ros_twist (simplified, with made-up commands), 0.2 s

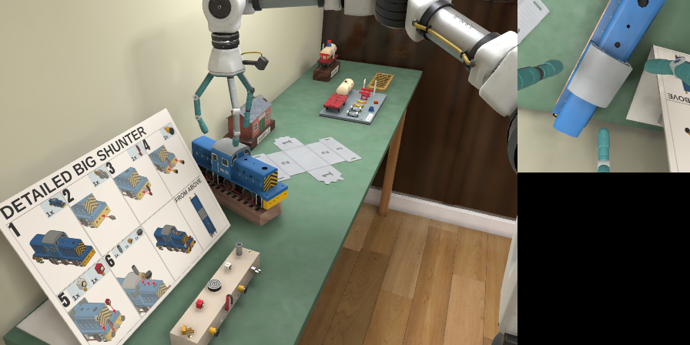R 671 -284 200, -1 1 -100, 27 96 0, 102, tips 0 -57 200, 50 29 200, -50 29 199. Base. Camera 161 569 676, 39 -77 -51, -89 -45 1

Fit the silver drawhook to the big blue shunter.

twist: {linear: {x: 0.005, y: 0.000, z: -0.001}, angular: {x: 0.00, y: 0.00, z: 0.00}}
gripper: {position: 0.102}
thumb: {thumb_x: 0.000, thumb_y: 0.000, thumb_z: 0.000}
index: {index_x: 0.000, index_y: 0.000, index_z: 0.000}
middle: {middle_x: 0.000, middle_y: 0.000, middle_z: 0.000}
cmd_vel: {linear: {x: 0.000, y: 0.000}, angular: {z: 0.00}}
